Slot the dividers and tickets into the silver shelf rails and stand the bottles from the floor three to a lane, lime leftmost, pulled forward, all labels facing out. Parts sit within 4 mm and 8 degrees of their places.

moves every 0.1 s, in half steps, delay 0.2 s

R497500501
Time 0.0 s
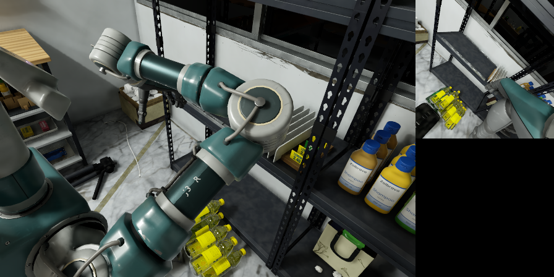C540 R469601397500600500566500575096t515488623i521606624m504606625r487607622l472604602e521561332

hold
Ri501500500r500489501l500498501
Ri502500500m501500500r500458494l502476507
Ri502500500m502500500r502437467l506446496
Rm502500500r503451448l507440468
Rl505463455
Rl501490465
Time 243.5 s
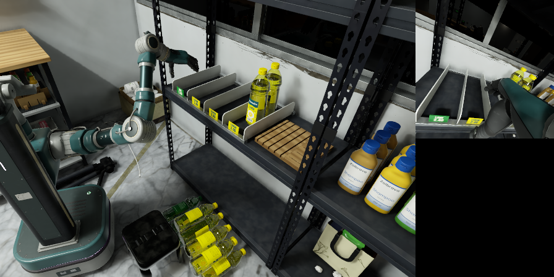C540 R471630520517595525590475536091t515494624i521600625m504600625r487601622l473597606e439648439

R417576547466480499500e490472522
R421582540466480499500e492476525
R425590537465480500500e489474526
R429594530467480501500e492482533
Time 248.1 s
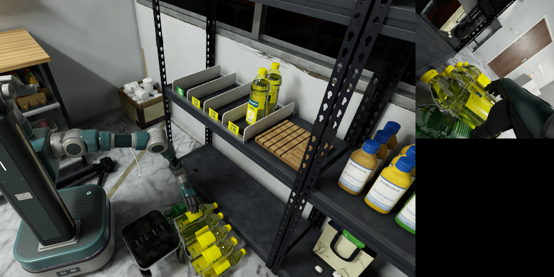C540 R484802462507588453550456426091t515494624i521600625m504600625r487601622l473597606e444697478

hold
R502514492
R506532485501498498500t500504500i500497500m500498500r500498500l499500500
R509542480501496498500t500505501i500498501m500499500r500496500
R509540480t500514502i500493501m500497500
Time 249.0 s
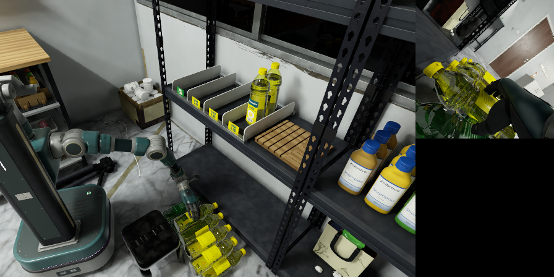C540 R486812457508588453551456426078t515503626i521594626m504598625r487597622l472595607e442707476

Rt500507500i501491500m500488500r500489500l499490501
Rt500510500i500489500m500488500r500488500l499492500
Rt500503500i500499500m500500499r501500500l499505498
Rt501517499i500495500m500499499r500499500l500506499
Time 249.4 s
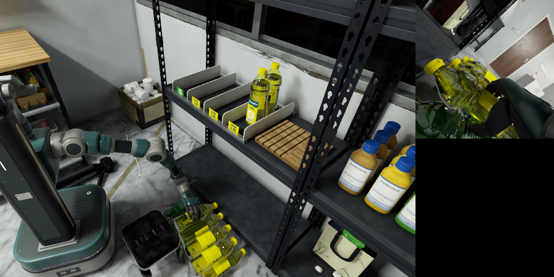C540 R487814456509588453551455427071t515505625i521590625m504591626r487591622l473585610e441709475

Rt502532496i500487500m500495499r500497500l500504500
Rt502540492i499480499m500489499r500495500l500498501
Rt502538493i499479499r500494500
R500494500t502539492i499476498m500486499
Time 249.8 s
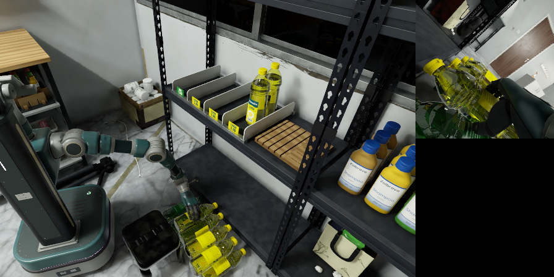C540 R487814457508588453551456426066t516508624i521589625m504590625r487590622l473588609e441709475

R503476502r500493500
R509450505t502539491
R519418511i500479498
R522394518502500497500
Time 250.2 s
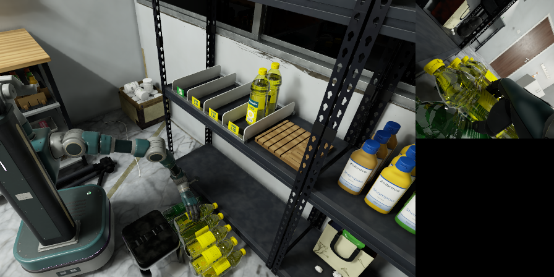C540 R486813457508588453552456426064t516508625i521587626m504588625r487588622l472586610e442707475

R516390521507502483500
R505400519512504468500
R494426515518506457500
R486446513521508452500t500541490m501489498r501495500
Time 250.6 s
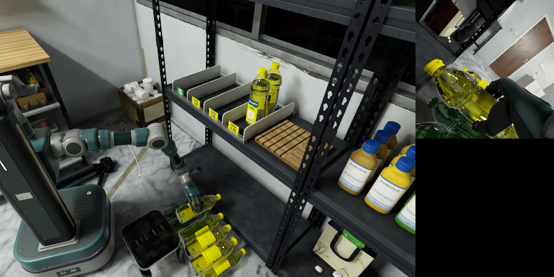C540 R490792461515589457547455424064t517508625i521587626m504587625r487588622l472586610e444683481

R479460508520508449500
R477466507521508448500
R471468502523508449500
R467464497523508449500
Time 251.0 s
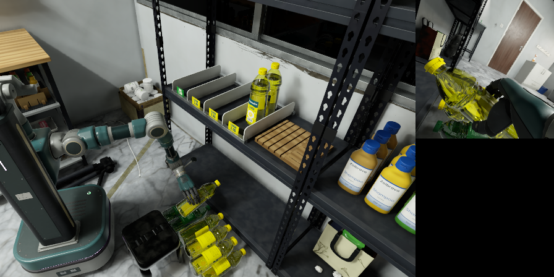C540 R488782463545583468526453415064t516508625i521587626m504587625r487588622l472586610e444676482

R457460486522510450500
R448460479522510450500
R437458465520508454500
R428454456520508458500
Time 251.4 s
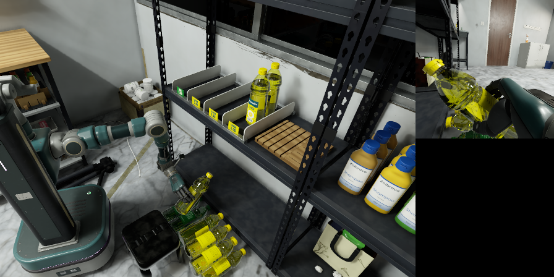C540 R481774462572565477504463407064t514508625i521586626m504588625r487588622l472586610e443675483

R420450446518510462500
R412450437518510464500
R409450430516508468500t506540491r500494500
R408452428514508471500
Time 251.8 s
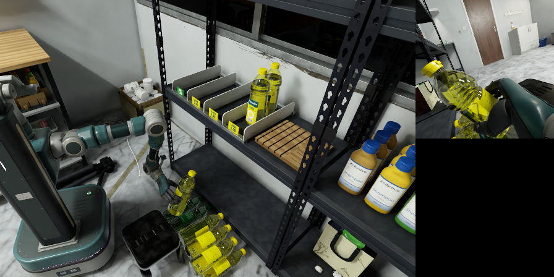C540 R466764453588544480489477403064t512508624i521586626m504588625r487589622l472586610e443674483

R411460430515508474500
R416470434514508476500
R429486442510506478500
R443500455508504482500t507540491
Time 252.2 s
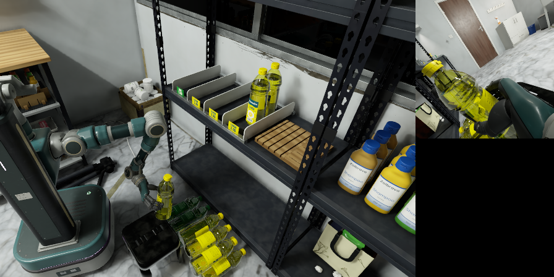C540 R447755438594528480481492402064t512508624i521586626m504588625r487589622l472586610e444679482

R462514471507504488500
R480522483
R492516493
Rt508540491m500488499
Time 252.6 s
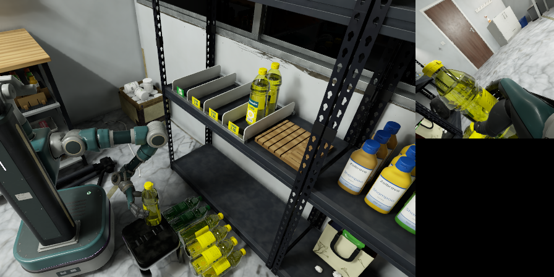C540 R436756430596519478478500402064t513509624i521587626m504588625r487589622l472586610e445691478

R497496501501500498500
hold
hold
R499500506
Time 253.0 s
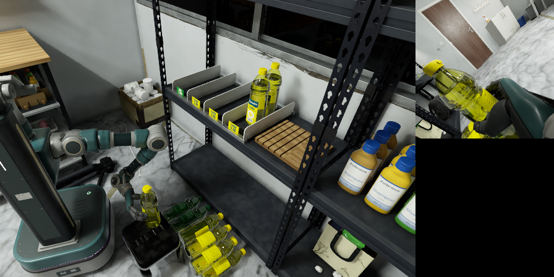C540 R436758429596518478478500403064t514509625i521587626m503588626r487589622l472586610e445692477

R498506511501500498500
R497510512502500497500
R497510512
R498510508501500498500
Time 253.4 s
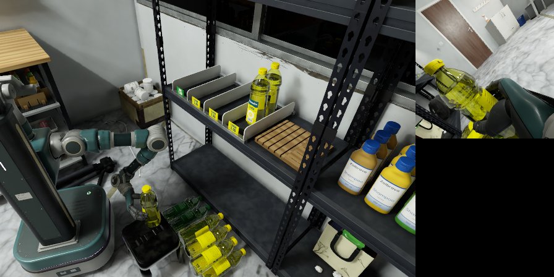C540 R435759431596518478478501403064t514509625i521587626m503588626r487589622l472586610e445694477

R499510502
R500508500
R500506500t505531495i500484499m501491499r500496500
Rt502511500i500495500m500497500r500499500
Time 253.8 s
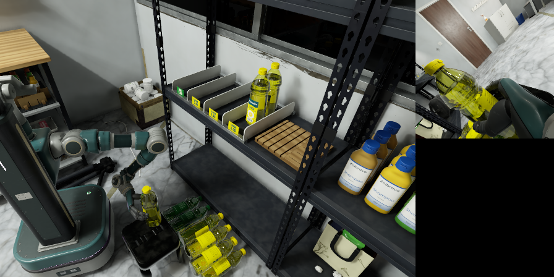C540 R435762432596517478477502403064t514509625i521587626m503588626r487589622l472586610e444696476

Rt500499500i500501500m500501500r500501500l500501500
Rt500499500i500501500m500501500r500501500l500502500
R498498499t501500500i500502500m500502500r500502500
Rt502501500i500503500m500503500r500503500l500502499
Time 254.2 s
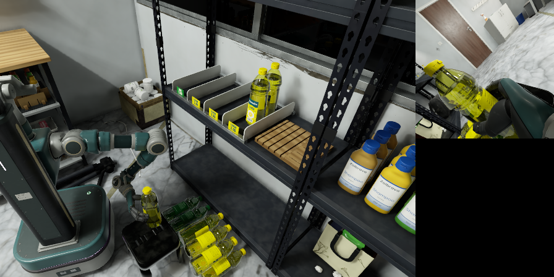C540 R435763432596517478478502403068t513505624i520588626m503589626r486590622l472587610e444696476

Rt502497500i500506500m500506500r500506500l500505498
Rt503491500i501510500m501509500r501509500l500508497
Ri501507500m501506500r501506500l500507498
Rt501497500i500502500m501501500r501501500l499507498
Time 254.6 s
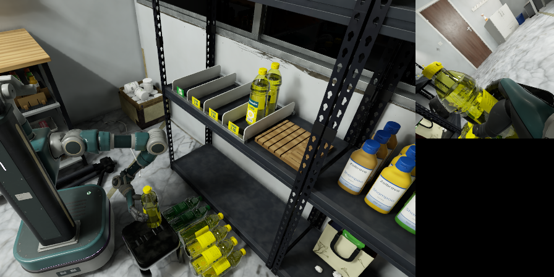C540 R435763432596517478478502403077t514501624i520593626m503594626r486595622l473588609e444697476

Rt500502500i500497500m500497500r500497500
hold
hold
Rt500501500
R497498501502502501500t500497500i500504500m500504500r500503500l500505498
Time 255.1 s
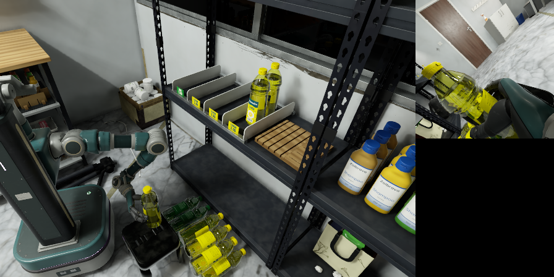C540 R435763432596517478478502403083t515498624i521595626m504595626r487596622l473595607e444697476

R492494502500510504500t500492499i500506500m500510500r500508500l500507497
R484490504499520506500t500491498i500507499m500510499l500507496
R486488508499530509500t500494499i500506499r500507500l499506497
R490484513503540511500
R500480516506552513500m500501500
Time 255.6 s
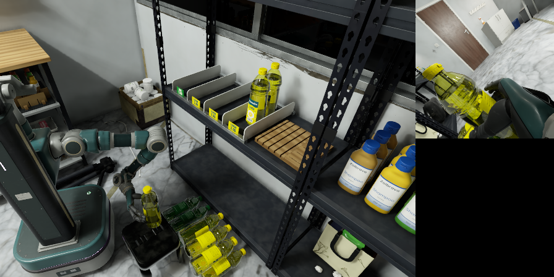C540 R434762432594519471470501405096t515491624i521602625m504604626r487603622l473601604e444693477

R506478517511560513500
R512480519512562512500e486396513
R515480518513562510500e485412503
R518480513514564508500e485430494
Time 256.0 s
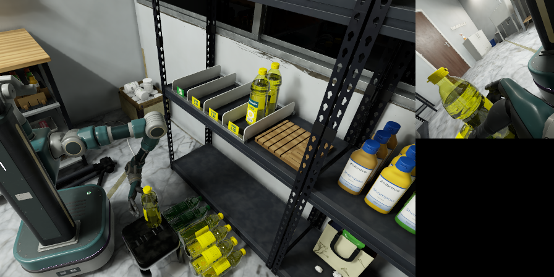C540 R432758434571531437434501425096t515488623i521604625m504606625r487607622l472605602e442669483

R522482510514564508500
R522484510513564505500
R521484508512564503500
R521488503512564503500
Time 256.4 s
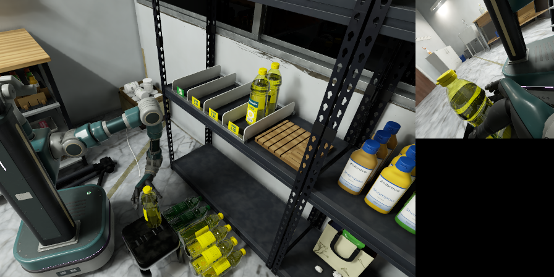C540 R435754436533542416407501464096t515488623i521604625m504606625r487607622l472605602e440656481

R522492499511562502500
R520494498510562499500
R519496495510564499500
R518498492508564498500
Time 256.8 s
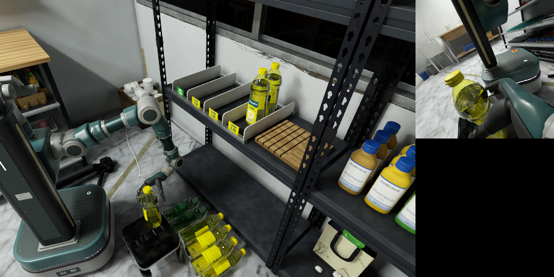C540 R438752437496549413400501505096t515488623i521604625m504606625r487607622l472605602e440655479

R518500490506564497500
R514500487506560497500
R513500486504556498500
R509498489502544497500
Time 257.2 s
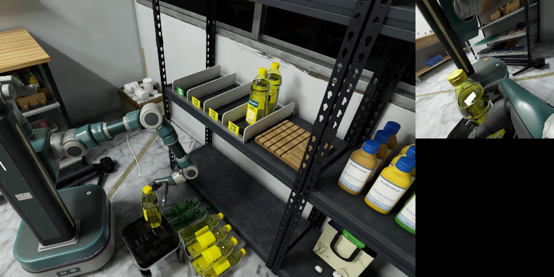C540 R441752435453555431417501556096t515488623i521604625m504606625r487607622l472605602e444665476

R505500491502530497500
R500498496501514498500
R498500499500504500500
hold
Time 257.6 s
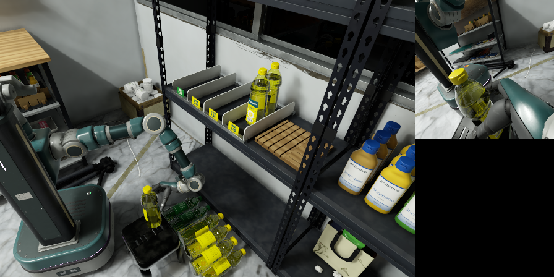C540 R443752434437558448437501578096t515488623i521604625m504606625r487607622l472604602e445672476

hold
hold
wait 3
R489500496t500505501i500495500m500494500r500494500l500496502
R482500492t500510501r500490500l500493504
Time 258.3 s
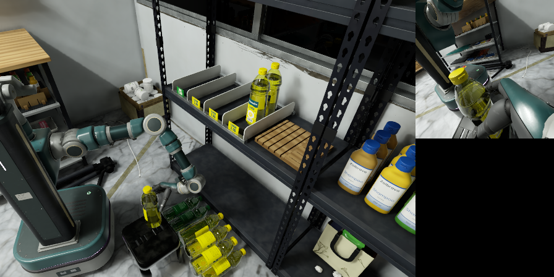C540 R442752434436557449437500578096t515488623i521604625m504606625r487607622l472604602e445672476

R482500492t500508501i500497500m500495500r500495500
R487500495m500494500r500496500l500499501
R490500497t500503501i500505499m500499501l500499501
Rt500513502i501500500m500497501
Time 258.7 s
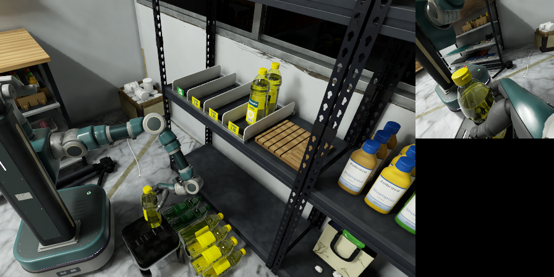C540 R439752432436557449438501578085t515497624i521596627m504599625r487599622l472598606e445671476

Rt500524501i500494501m500496500
Rt500522500i500491502m500494500
Rt501526498i500489502m500494500
Rt501529496i500487501m500494500
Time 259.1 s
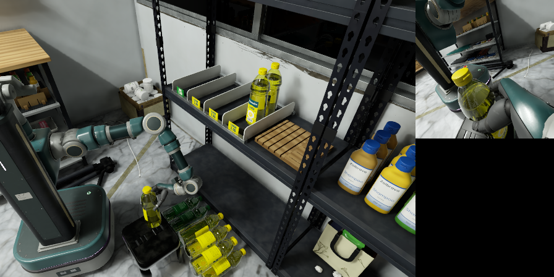C540 R439752432436557448437501578069t515510626i520594628m504594626r487597622l472597606e445670476

Rt501529495i500486501m500493499
Rt501529493i500483500m500492499r500496500l500496502
Rt501528493i500482499m500490499r500494500
Rt501529493i500480499m500488499r500494500l501495502
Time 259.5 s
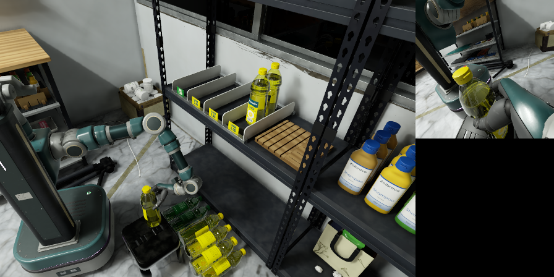C540 R439752432436557448437501578062t516515626i520592627m504592625r487596622l472597606e445670476

Rt502533490i500476497m501483498r500491500l501492502
hold
R500494500
R502468501
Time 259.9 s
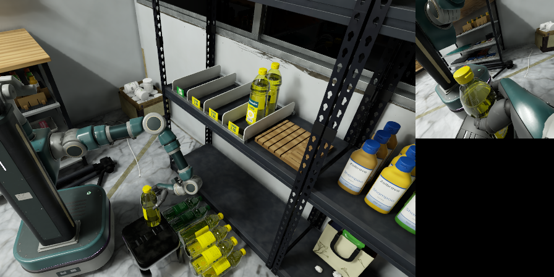C540 R439753432436558449437501578061t515515625i520590626m504591625r487588622l473588609e445670476

R502438504
R508420518500490500500t507536491i500480499r501496499l499499500
R516424540500474500500
R525458564499458502500
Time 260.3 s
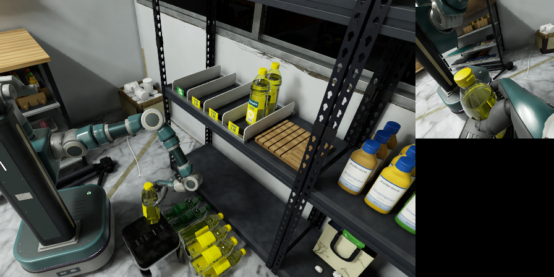C540 R439743434438558447435500576060t512513625i520588626m504589625r487587622l473586609e443661476

R530496580499446502500
R530520583502440501500t505536490r500496500
R528522579502438501500
R527524576500438500500
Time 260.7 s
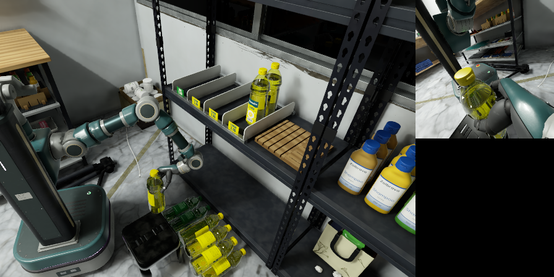C540 R446739446458557430414500551060t514513625i520588626m504589625r488586621l472586609e439653478

R524524574500438500500
R523524571500438500500
R522524569500438500500
R521522568502438501500
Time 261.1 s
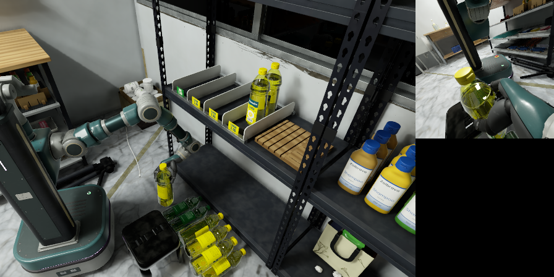C540 R454746464500557418400500501060t515514625i520589626m504589625r487586621l472586609e439656483

R516516567502438501500
R510508566500438500500
R503500567500438500500e507528504
R496490567500438500500
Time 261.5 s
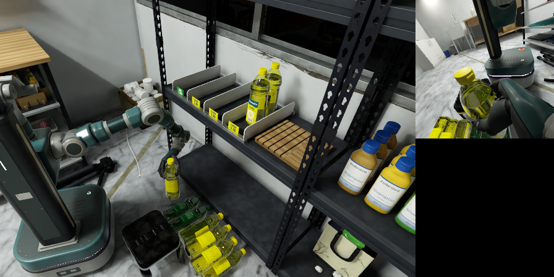C540 R460751477532558425408500461060t515514624i520589626m504589625r487586621l472586609e440660485

R488478567503438499500
R479466567503438499500
R473456565500438500500e479470527
R464446565500438500500e458442547
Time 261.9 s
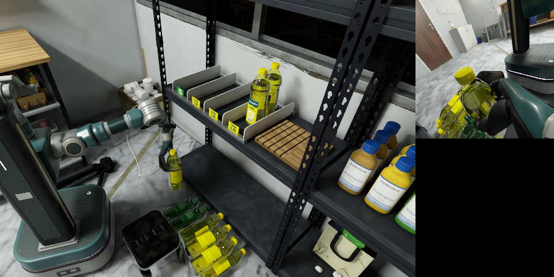C540 R459748495566558452440501420060t515514624i520589626m504589625r487586621l472586609e440662487

R454436563500438500500e452432542
R448426562500438500500e450426531
R445420558500440500500e438416526
R440414555500442500500e437416512
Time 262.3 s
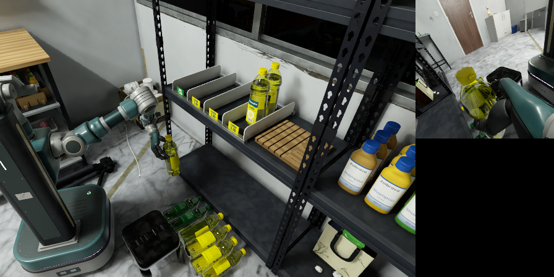C540 R451735510581558487484501401060t515514624i520589626m504589625r487586621l472586609e430647495

R437412551500444500500e448426493
R435410548502446501500e464440474
R434408545502446501500e475450464
R435408543500448500500e476450458
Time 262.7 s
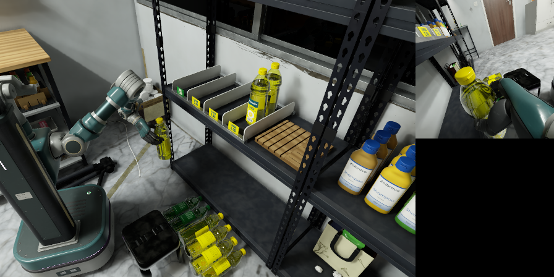C540 R438717524578558522527501404060t515514624i520589626m504589625r487586621l472586609e419631494

R435406541501450498500e473450454
R434406538501450498500e496470447
R435406536500452500500e510484443
R435406536502452501500e502482441
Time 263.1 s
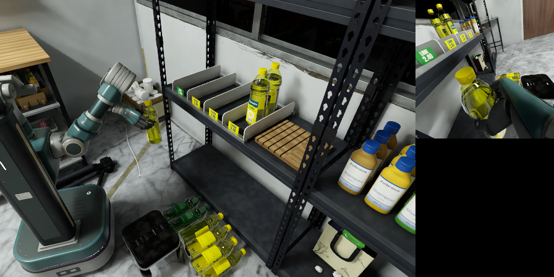C540 R423698534564558550562501421060t515514624i520589626m504589625r487586621l472586609e415621484

R435402536503452499500e512492444
R437400533503452499500e527508446
R442400531502452501500
R445394526503450499500
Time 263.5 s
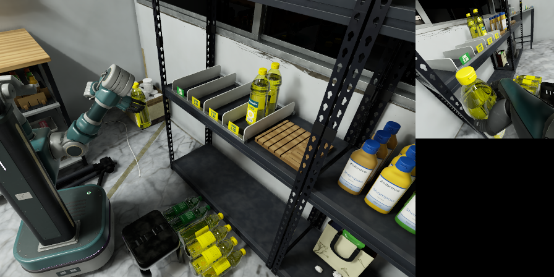C540 R410681542545558568583501444060t515514624i520589626m504589625r487586621l472586609e416619474

R450390522501452498500t506536490i501480498m500486498r499497500
R458386517501454498500
R467382509502454501500
R486380492502458501500
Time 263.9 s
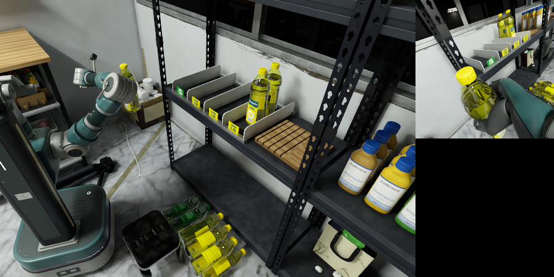C540 R397656549515558580598501481060t516514625i520589626m503589625r487585621l472586609e422621459

R505380475503464499500
R531392455503474499500t503535491i501479499r500497500
R553410441501484498500
R571432430501494498500e529552443
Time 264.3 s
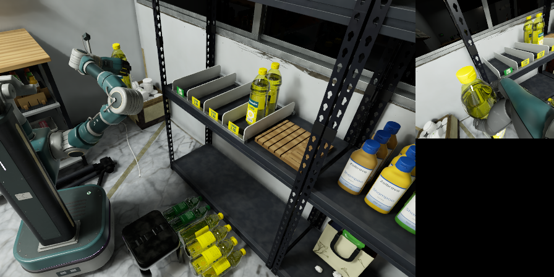C540 R397631545493558581600502507060t517514625i520589626m503589625r486585621l472586609e429630448

R578448425501502498500e524552442
R585460422501508498500e521554448
R587470423501510498500e520556454
R588478421501512498500e517556455
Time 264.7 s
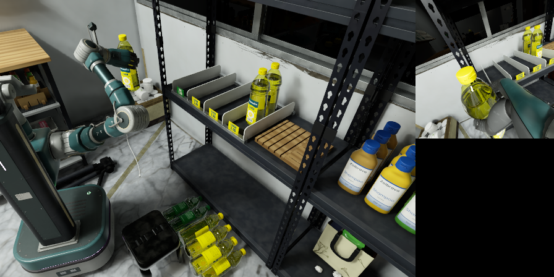C540 R414620529493558581600501507060t516514625i521589626m503589625r486585621l472586609e434641437

R589484422500514500500e513554454
R588488424500516500500e507550456
R588490424501516498500e504548458
R588492424501516498500
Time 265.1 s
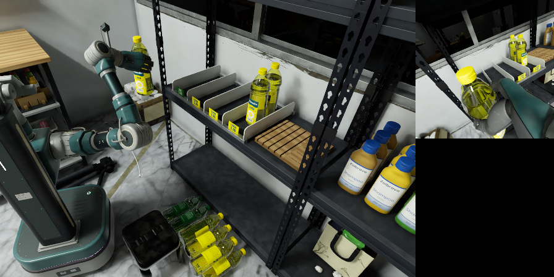C540 R434617512501558582600501498060t515514625i521589626m503589625r486585621l472586609e437652427

R590494425500518500500
R592494426500518500500t503535491m502487498r501497500
R591492428501518498500
R592492429499516497500e499530481
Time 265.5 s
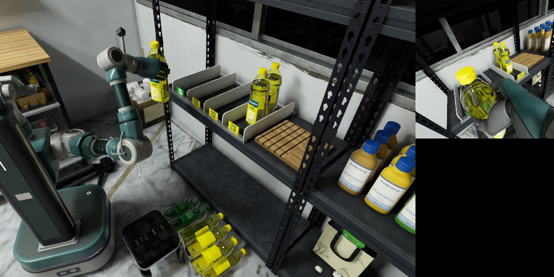C540 R455617495510558581599502486060t515514625i521589626m503589625r486585621l472586609e436660419

R591492431499516497500e502526489
R594494434501516498500
R594492434501518498500
R595492437500518500500
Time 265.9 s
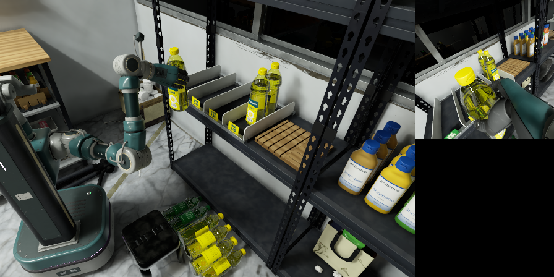C540 R473617481519558580597501476060t514514624i521589626m504589625r487586621l472586609e436664416

R597492441498516499500
R600490445499516497500
R602490448502516497500e508492521
R605490459502514497500t506535491m500486498e513484533
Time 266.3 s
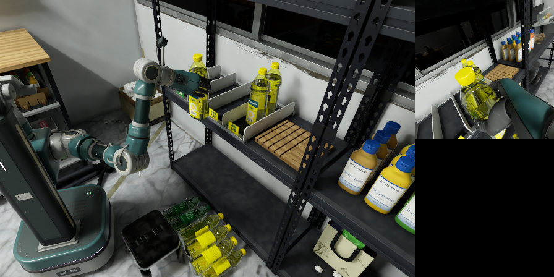C540 R498617465529558576593502463060t514514624i521589626m504589625r487586621l472586609e434663413

R610492479499514497500
R607490511499510497500
R600492542501506498500
R587500565
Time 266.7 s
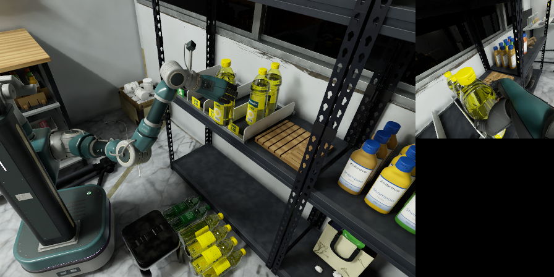C540 R520617458535558573589502455060t515514624i521589626m503589625r487586621l472586609e436659418

R572512567
R544528547
R518538524
R500534512
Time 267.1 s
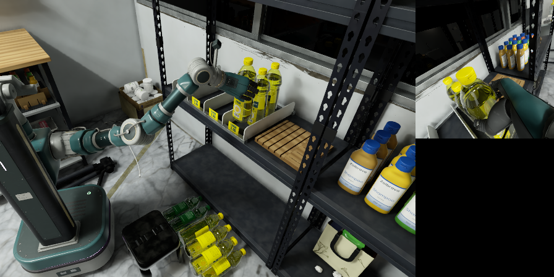C540 R539622470536558573589502454060t515514625i521589626m503589625r487586621l472586609e439650435

R495526509e512548495
R494512506
R495504504
hold
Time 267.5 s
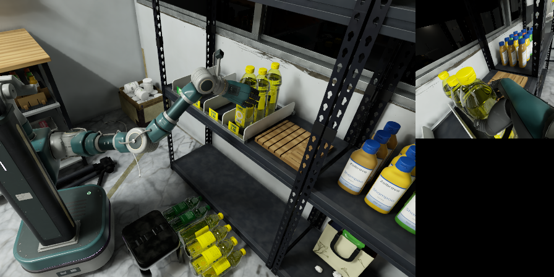C540 R540629471537558573589502454060t515514625i521589626m503589625r487586621l472586609e441658433

hold
hold
hold
hold
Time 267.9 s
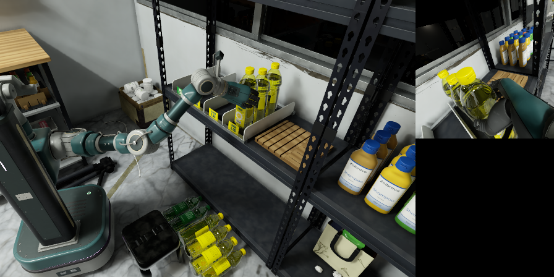C540 R540630471537558573589502454060t515514625i521589626m503589625r487586621l472586609e441660433

R495492501
hold
hold
hold
